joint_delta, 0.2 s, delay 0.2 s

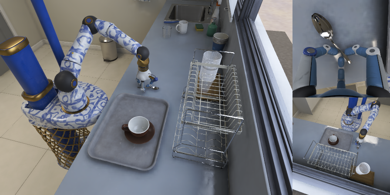R joints 94 -55 102 112 -119 -68 -52, 417 227 899, 0 2 -100, -82 -57 -1, 20, tips 0 -18 133, 15 9 132, -16 9 132. Torso joints 506. Camera 671 -597 1660, -20 68 -70, 97 26 -3

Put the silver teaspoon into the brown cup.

R501500501500501500499486t500507500i495497500m507496500
